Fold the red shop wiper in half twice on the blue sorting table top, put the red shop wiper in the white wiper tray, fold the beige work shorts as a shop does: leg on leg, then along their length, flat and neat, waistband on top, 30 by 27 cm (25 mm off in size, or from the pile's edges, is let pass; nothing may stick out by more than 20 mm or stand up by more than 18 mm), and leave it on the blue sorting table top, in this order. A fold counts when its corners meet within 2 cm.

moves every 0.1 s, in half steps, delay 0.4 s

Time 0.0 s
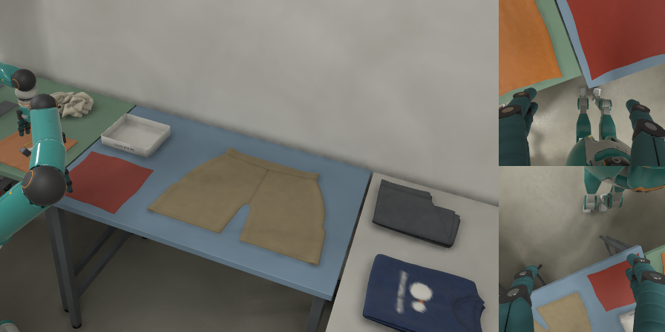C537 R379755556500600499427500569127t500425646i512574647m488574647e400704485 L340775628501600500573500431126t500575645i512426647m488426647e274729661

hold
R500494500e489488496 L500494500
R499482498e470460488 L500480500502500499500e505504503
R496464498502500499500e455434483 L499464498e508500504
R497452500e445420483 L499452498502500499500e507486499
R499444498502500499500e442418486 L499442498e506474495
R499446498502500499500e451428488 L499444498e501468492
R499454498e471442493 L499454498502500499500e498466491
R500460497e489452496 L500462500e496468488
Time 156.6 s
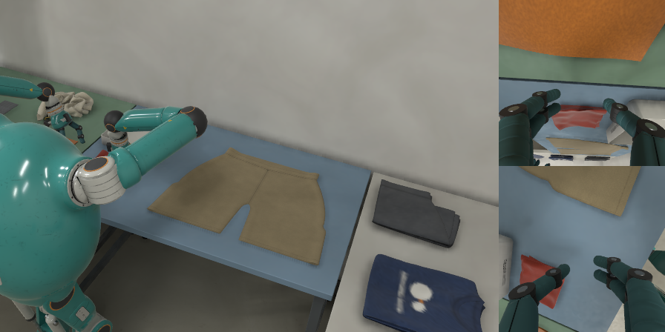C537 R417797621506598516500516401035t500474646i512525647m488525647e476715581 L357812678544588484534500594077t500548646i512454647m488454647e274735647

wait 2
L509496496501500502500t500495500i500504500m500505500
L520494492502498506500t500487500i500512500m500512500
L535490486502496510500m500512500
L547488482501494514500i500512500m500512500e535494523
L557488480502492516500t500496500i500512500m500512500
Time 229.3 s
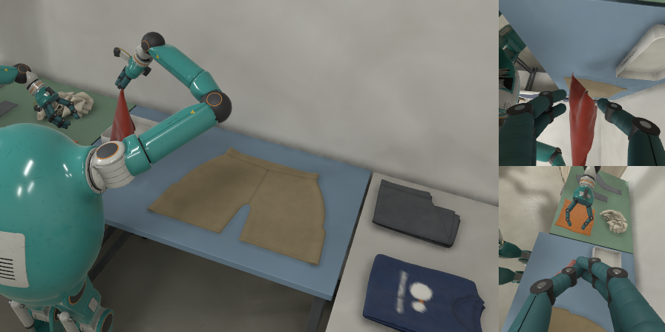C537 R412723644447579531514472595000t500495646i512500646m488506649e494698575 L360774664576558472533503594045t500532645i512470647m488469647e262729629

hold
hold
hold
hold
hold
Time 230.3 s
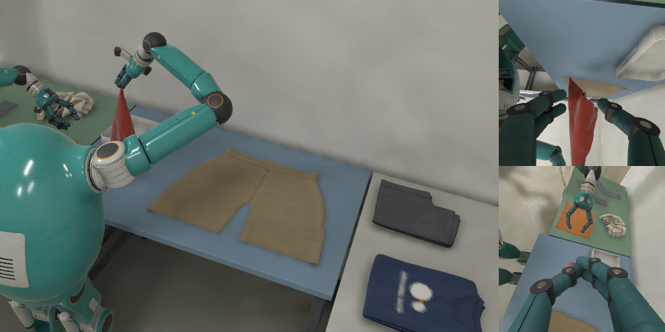C537 R412722644446578531513471595000t500495646i512500646m488506649e494698575 L360775664577558472533503594045t500532645i512470647m488469647e262730629

hold
hold
hold
hold
hold
hold
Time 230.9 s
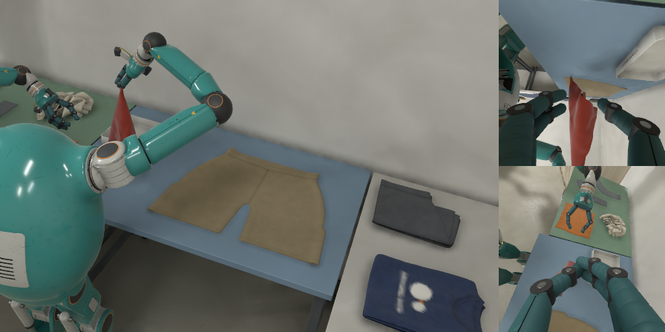C537 R412722644446578531513471595000t500495646i512500646m488505649e494698575 L360775664577558472533503594045t500532645i512470647m488469647e262730629

hold
hold
hold
hold
hold
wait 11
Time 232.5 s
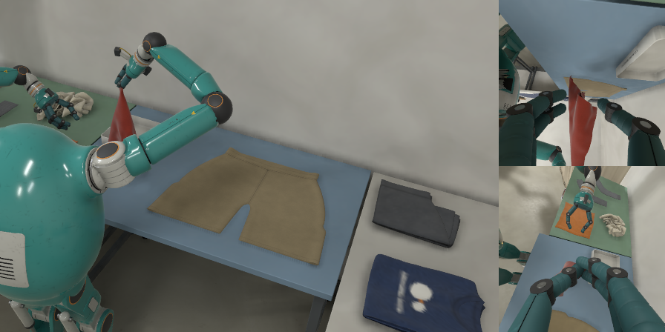C537 R412722644446578531513471595000t500495646i512500646m488505649e494698575 L360775664577558472533503594045t500532645i512470647m488469647e262730629

hold
hold
hold
hold
hold
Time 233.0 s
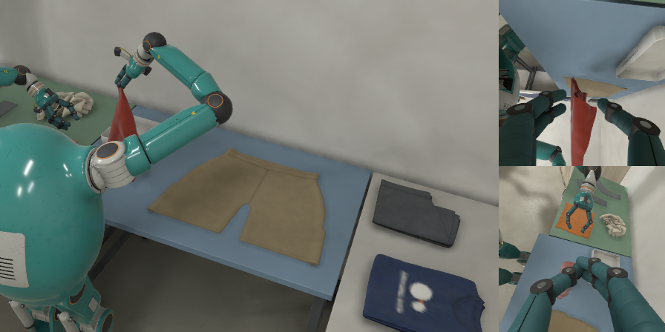C537 R412722644446578531513471595000t500495646i512500646m488505649e494698575 L360775664577558472533503594045t500532645i512470647m488469647e262730629

hold
hold
hold
hold
hold
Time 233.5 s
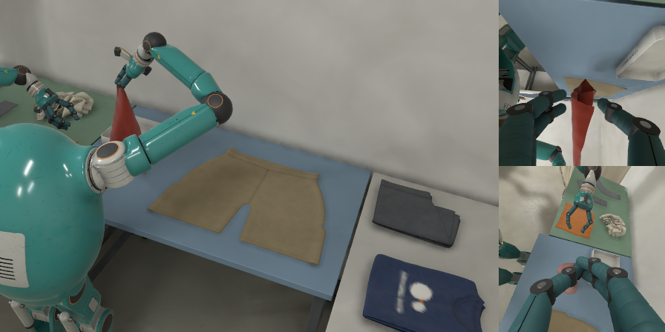C537 R412722644446578531513471595000t500495646i512500646m488505649e494698575 L360775664577558472533503594045t500532645i512470647m488469647e262730629

hold
hold
hold
hold
hold
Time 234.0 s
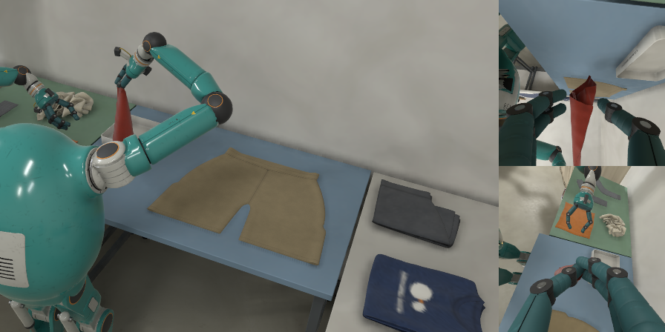C537 R412722644446578531513471595000t500495646i512500646m488505649e494698575 L360775664577558472533503594045t500532645i512470647m488469647e262730629

hold
hold
hold
hold
hold
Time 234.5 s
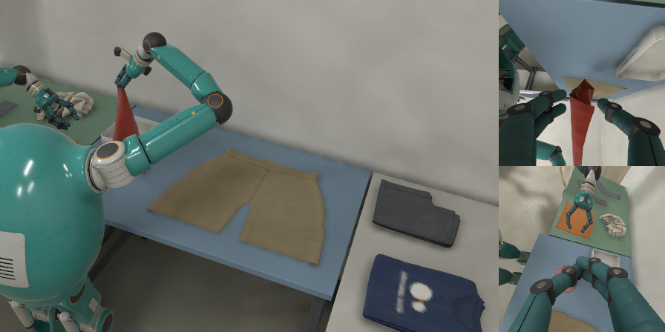C537 R412722644446578531513471595000t500495646i512500646m488505649e494698575 L360775664577558472533503594045t500532645i512470647m488469647e262730629

hold
hold
hold
hold
hold
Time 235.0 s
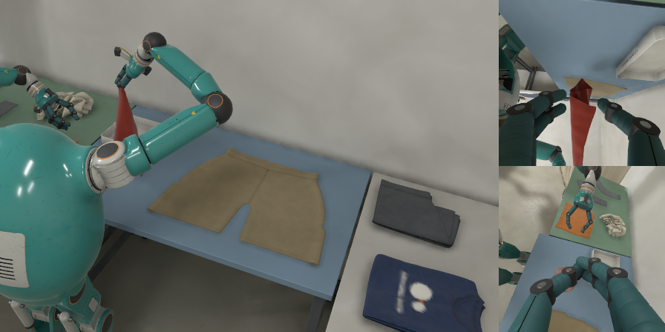C537 R412722644446578531513471595000t500495646i512500646m488505649e494698575 L360775664577558472533503594045t500532645i512470647m488469647e262730629

hold
hold
hold
hold
hold
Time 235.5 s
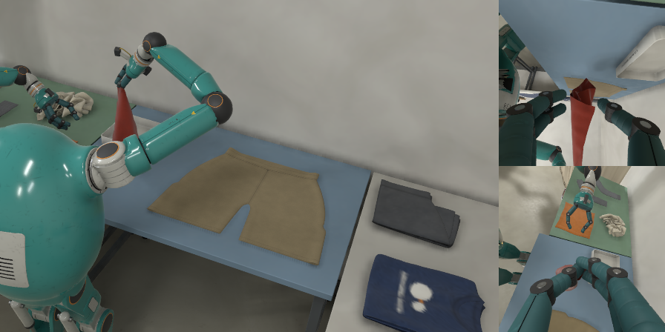C537 R412722644446578531513471595000t500495646i512500646m488505649e494698575 L360775664577558472533503594045t500532645i512470647m488469647e262730629

hold
hold
hold
hold
hold
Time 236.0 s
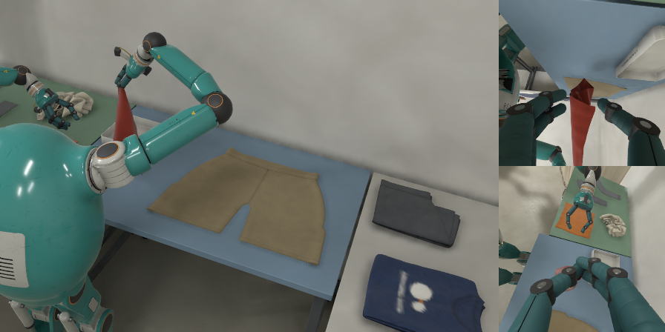C537 R412722644446578531513471595000t500495646i512500646m488505649e494698575 L360775664577558472533503594045t500532645i512470647m488469647e262730629

hold
hold
hold
hold
hold
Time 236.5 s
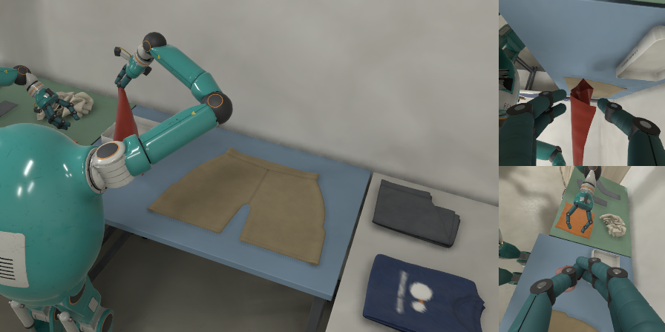C537 R412722644446578531513471595000t500495646i512500646m488505649e494698575 L360775664577558472533503594045t500532645i512470647m488469647e262730629

hold
hold
hold
hold
hold
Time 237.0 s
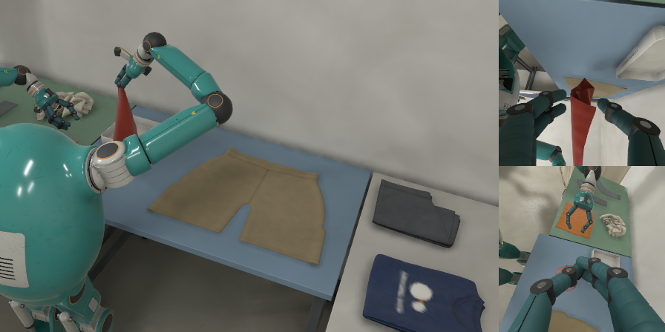C537 R412722644446578531513471595000t500495646i512500646m488505649e494698575 L360775664577558472533503594045t500532645i512470647m488469647e262730629

hold
hold
hold
hold
hold
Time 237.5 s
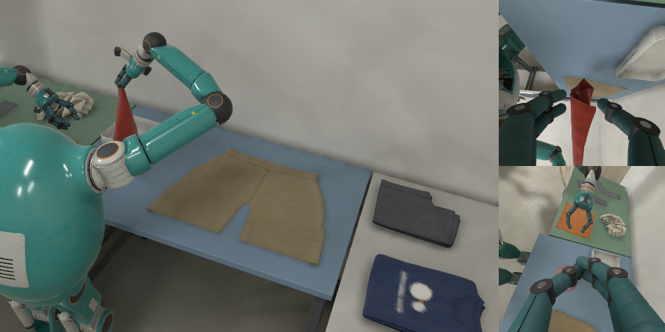C537 R412722644446578531513471595000t500495646i512500646m488505649e494698575 L360775664577558472533503594045t500532645i512470647m488469647e262730629

hold
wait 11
R500500500500498500500 L502500499
R501500497500496500500 L504500500499502498500t500496499i500503499m500503499
R501502497500496500500 L506500499499504498500t500498500i500502500m500503500
R503502496500494500500 L507500501499504498500t500496499i500503499
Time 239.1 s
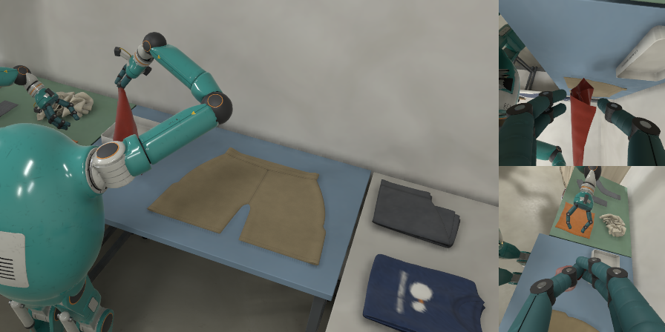C537 R412722644446578531513471595000t500495646i512500646m488505649e494698575 L360775664577558472533503594045t500532645i512470647m488469647e262730629

R502500495500490500500 L507498501499504498500t500500501i500501501
R504500494500490500500 L509498500499506498500t500496500i500503500m500503500
R504502494500488500500 L513498500498508496500t500501500i500500501m500500501
R505502493500486500500 L513500500498508496500t500501500m500499500
R505500493500484500500 L513500500499508498500i500499500m500499500
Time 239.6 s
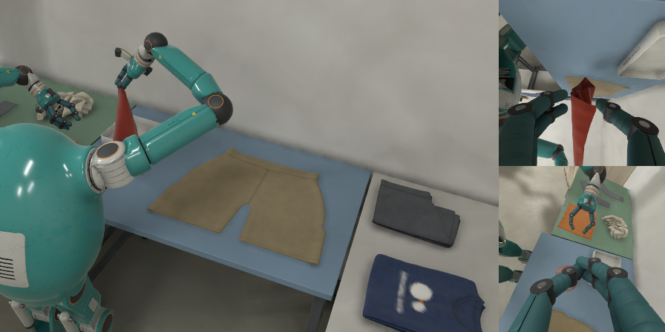C537 R413722643444578528508471595000t500495646i512500646m488505649e494699576 L361775663576556469536503593039t500528645i512472646m488472646e264731630

R505500491500484500500 L515498499498510496500
R503502492500484500500 L515498499498510496500
R504502494500484500500 L516500501498508496500
R505502493500484500500e500500500 L516498501498508496500
R505502491500484500500 L513498500500510496500
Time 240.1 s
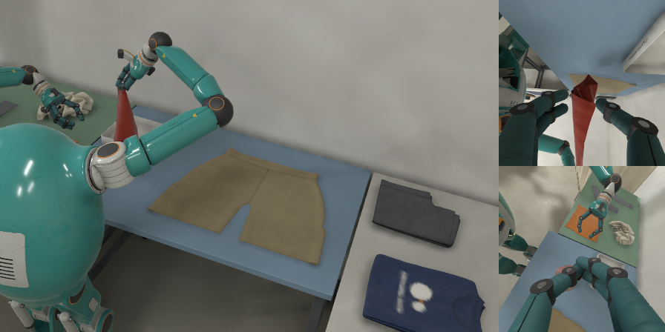C537 R414722641441578521495471596000t500495646i512500646m488505649e495701576 L365774663575554462544503590040t500529645i512472647m488472647e268733633

R505500491500486500500 L515498499500510496500
R505502491500486500500 L515500499498508496500
R505502493500484500500 L515500499498508496500
R504502494498484501500 L515498499499510498500
R503500492499484498500 L516498501499510498500
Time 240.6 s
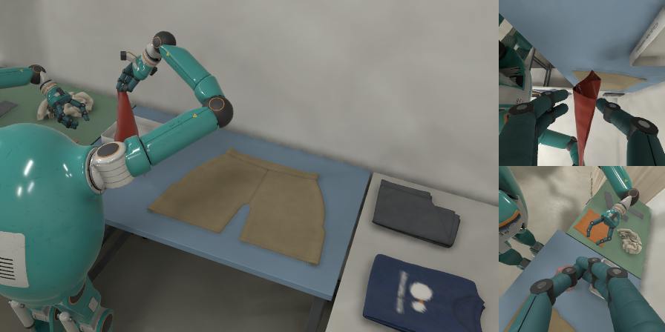C537 R415723638438578512481471594000t500495646i512500646m488505649e495702577 L369774663573550454552502586040t500529645i512472647m488472647e274736637

R505500491499484498500 L516498501498510496500
R505502491500484500500 L515498499498508496500
R505502493500484500500 L515498499498508496500
R505502491500484500500 L513498500498510496500
R503502492500484500500 L516500501498510496500
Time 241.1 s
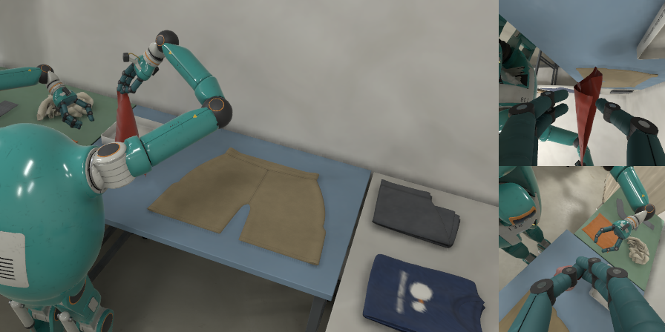C537 R416723636438578502467471590000t500495646i512500646m488505649e494704579 L373773663570547447559502581040t500529645i512472647m488472647e281738640

R503502492500484500500 L516498501498508496500
R504500494500486500500 L513498500498508496500
R504500494500488500500e496514511 L513498498499508498500
R504502494500490500500 L511500499499506498500
R502502495500490500500 L509500500499504498500
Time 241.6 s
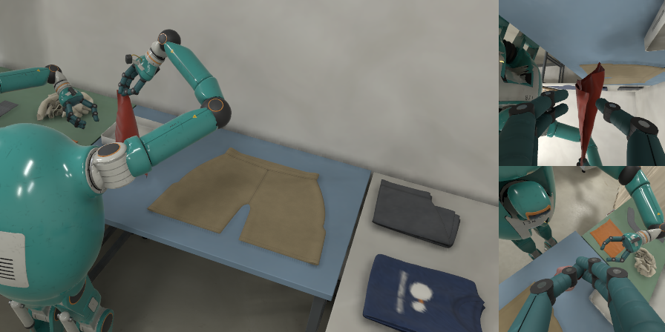C537 R417724633438578492453471583000t500495646i512500646m488505649e493706581 L378773663567544440566501575040t500529645i512472647m488472647e288740642

R501502497499492498500 L507500501499504498500
R501500497500494500500e497508508 L507500501501504497500
R501500497500496500500e499512507 L504500500
L502500499500502500500
L500498500
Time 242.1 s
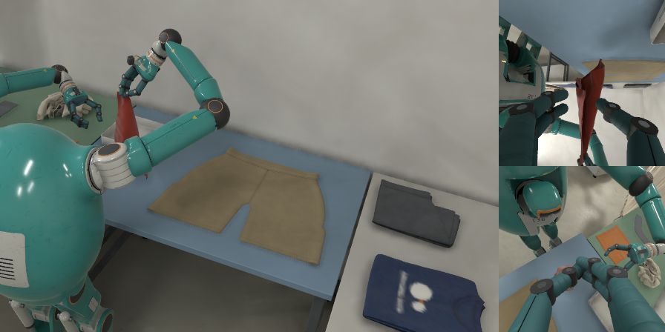C537 R418724632439578486445471579000t500495646i512500646m488505649e492708584 L380772663564542436570501571040t500529645i512472647m488472647e294741644

hold
hold
hold
hold
hold
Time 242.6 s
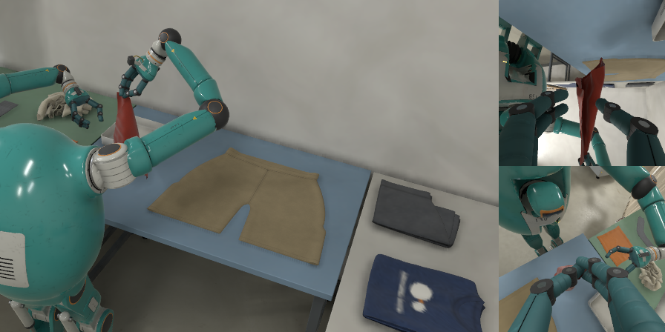C537 R418724632439578485444471578000t500495646i512500646m488505649e492709585 L381772663564542435571500570040t500529645i512472647m488472647e295741644

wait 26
L505500496
L511500490t500496499i500503499m500503499
L516500483t500497500i500503500m500503500
L521500479t500496499i500503499e498494501
L525500474t500499501i500501501
L528500471t500496499i500503499m500503499
L529500468t500501500i500499500m500501500
L532500469t500501500i500500501m500499500
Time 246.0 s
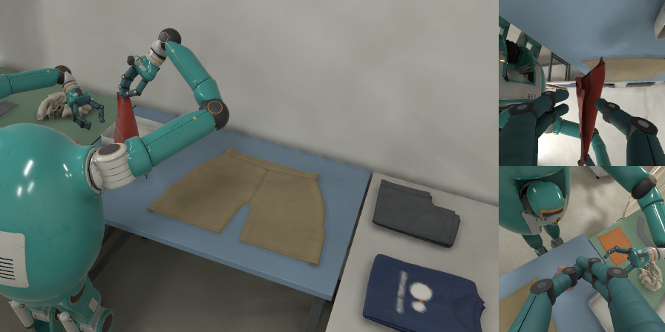C537 R418724632439578485444471578000t500495646i512500646m488505649e492709585 L384772660564542435571500570035t500526645i512474646m488474646e295741644

L532500469t500502501i500499501m500499501
L530500470
L530500470
L529502468
L527506469
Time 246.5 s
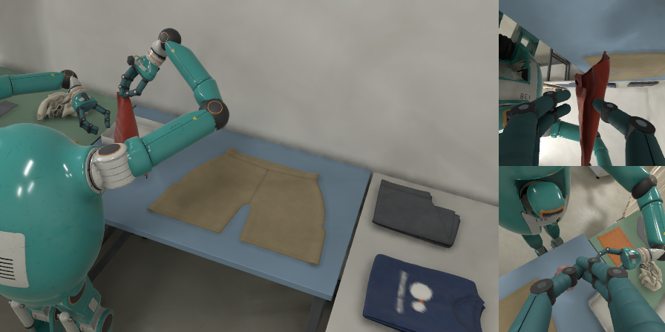C537 R418724632440578485444471578000t500495646i512500646m488505649e492709585 L393772651564542435571500570034t500526645i512475647m488475646e296741644

L526510472
L523512473
L520514477
L514510482
L510506488
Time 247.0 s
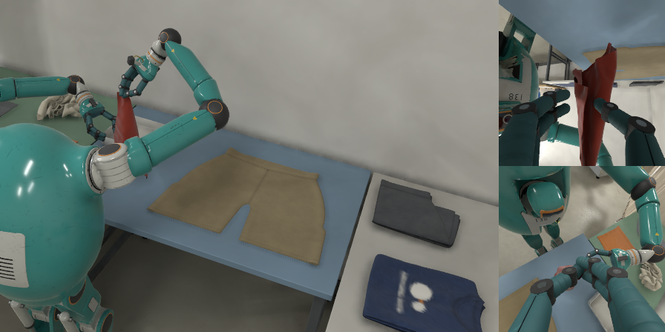C537 R418724632440578485444471578000t500495646i512500646m488505649e492709585 L400773643564542435571500570034t500526646i512475647m488475647e298742645

L505504496
hold
L500500500
hold
Lt500496500i500505500m500505500
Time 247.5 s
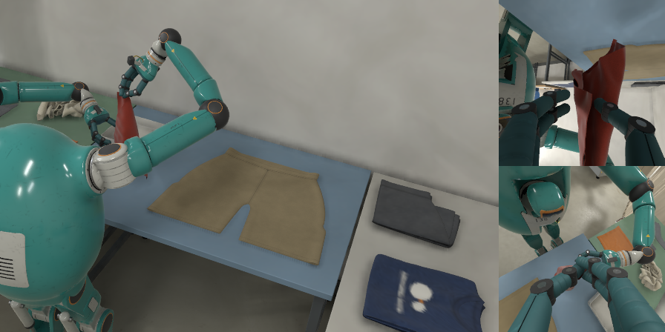C537 R418724632440578485444471578000t500495646i512500646m488505649e492709585 L404776638564542435571500570034t500526646i512475647m488475647e300744645

Lt500495500i500506500m500506500
Lt500495500i500506500
Lt500495500i500506500m500506500
Lt500495500i500506500m500506500
Lt500495500i500506500m500506500
Lt500495500i500506500m500506500
Lt500495500i500506500m500506500
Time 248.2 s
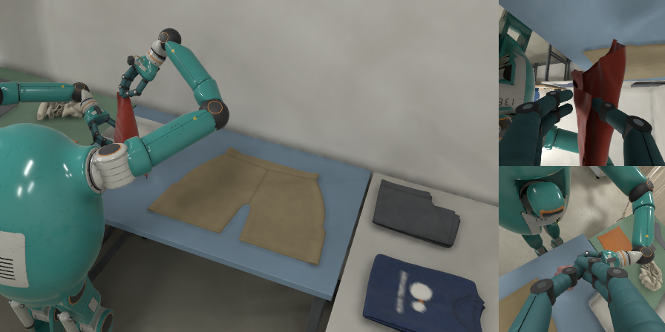C537 R418724632439578485444471578000t500495646i512500646m488505649e492709585 L404776638564542435571500570024t500521645i512480647m488480647e300744644

Lt500495500i500506500m500506500
Lt500495500i500506500m500506500
Lt500495500i500506499m500506499
Lt500495500i500506499m500506499
Lt500495500i500506500m500506500
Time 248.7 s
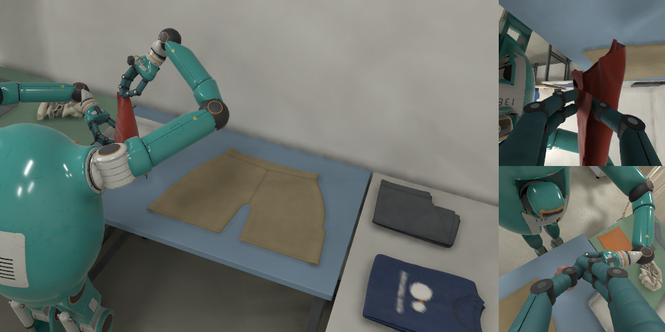C537 R418724632439578485444471578000t500495646i512500646m488505649e492709585 L404776638564542435571500570007t500513646i512489647m488490647e300744645

Lt500495500i500505500m500505500
Lt500494500i500505500m500505500
Lt500495499
Lt500492496i500507497m500507497
Lt500487494i500511495m500511495
